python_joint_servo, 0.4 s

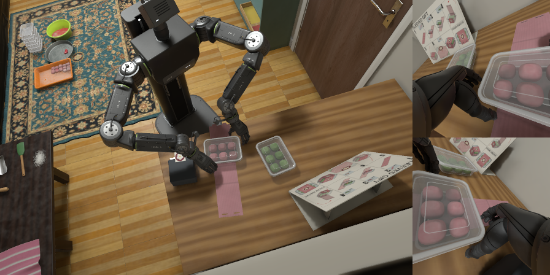R joints 92 51 -108 105 62 -42 58, 557 -155 836, -4 17 -98, 97 24 0, 71, tips 13 -2 104, 18 81 106, 3 81 105, -10 82 103, -23 79 90. L joints 105 20 -123 105 54 -61 118, 546 28 838, 4 -17 -99, -97 -24 0, 70, tips 13 2 104, 18 -81 105, 3 -81 105, -11 -81 102, -23 -81 89. Torso joints 632. Base. Camera 967 -335 2049, -39 19 -90, 60 80 -9
right.servo_j([1.604, 0.891, -1.877, 1.838, 1.076, -0.731, 1.012])
right.gripper.move(0.071)
right.move_thumb(0.013, -0.002, 0.104)
right.move_index(0.018, 0.081, 0.106)
right.move_middle(0.003, 0.081, 0.105)
right.move_ring(-0.010, 0.082, 0.103)
right.move_little(-0.023, 0.079, 0.090)
left.servo_j([1.827, 0.346, -2.138, 1.827, 0.940, -1.069, 2.066])
left.gripper.move(0.070)
left.move_thumb(0.013, 0.002, 0.104)
left.move_index(0.018, -0.081, 0.105)
left.move_middle(0.003, -0.081, 0.105)
left.move_ring(-0.011, -0.081, 0.102)
left.move_little(-0.023, -0.081, 0.089)
torso.move(0.632)
base.move(0.000, 0.000, 0.000)

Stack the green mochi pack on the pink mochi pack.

right.servo_j([1.603, 0.885, -1.875, 1.837, 1.072, -0.735, 1.018])
right.move_thumb(0.012, -0.003, 0.104)
right.move_index(0.018, 0.081, 0.105)
right.move_little(-0.024, 0.082, 0.089)
left.servo_j([1.827, 0.353, -2.140, 1.827, 0.938, -1.065, 2.062])
left.gripper.move(0.071)
left.move_middle(0.004, -0.081, 0.105)
left.move_ring(-0.011, -0.081, 0.103)
left.move_little(-0.023, -0.082, 0.089)
